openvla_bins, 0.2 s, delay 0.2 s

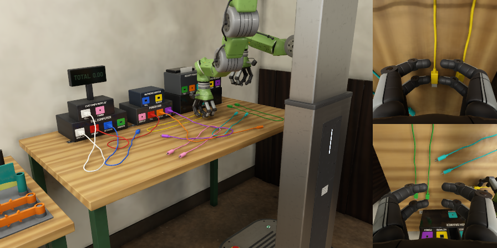R 283 -200 1669, 2 95 31, -75 22 -62, 24, tips 18 -20 130, 18 20 130, -18 20 130, -18 -20 130. L 90 -35 1629, 2 95 31, -64 -22 74, 15, tips 19 16 129, 18 -15 128, -18 -15 129, -18 15 128. Base. Camera 477, -2 -95 -31

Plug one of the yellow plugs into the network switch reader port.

128 128 128 128 128 128 49 128 128 128 128 128 128 128 128 128 128 128 128 128 129 129 128 128 128 39 128 135 132 128 116 133 128 115 135 128 141 135 128 128 128
